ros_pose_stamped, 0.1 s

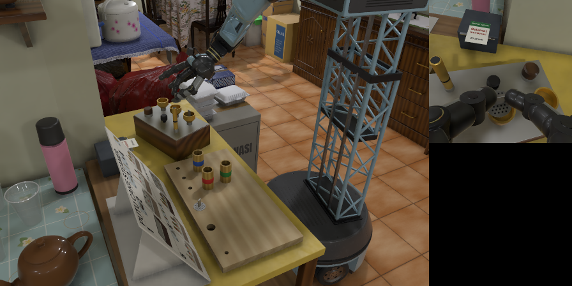R 664 -7 1001, 76 15 -63, 26 -96 9, 8, tips 0 -17 176, 30 99 175, 0 15 177, -30 99 175. Camera 828 1239 1595, -20 -81 -55, -97 24 -1
pose: {position: {x: 0.6636, y: -0.0067, z: 1.0013}, orientation: {x: -0.893, y: -0.138, z: -0.428, w: 0.016}}
gripper: {position: 0.0083}
thumb: {thumb_x: 0.0000, thumb_y: -0.0166, thumb_z: 0.1756}
index: {index_x: 0.0303, index_y: 0.0994, index_z: 0.1749}
middle: {middle_x: 0.0000, middle_y: 0.0150, middle_z: 0.1775}
ring: {ring_x: -0.0303, ring_y: 0.0995, ring_z: 0.1747}

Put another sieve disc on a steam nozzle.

pose: {position: {x: 0.6680, y: -0.0159, z: 0.9851}, orientation: {x: -0.894, y: -0.133, z: -0.428, w: 0.014}}
gripper: {position: 0.0000}
thumb: {thumb_x: 0.0000, thumb_y: -0.0087, thumb_z: 0.1724}
index: {index_x: 0.0303, index_y: 0.0992, index_z: 0.1750}
middle: {middle_x: 0.0000, middle_y: 0.0022, middle_z: 0.1725}
ring: {ring_x: -0.0303, ring_y: 0.0991, ring_z: 0.1749}
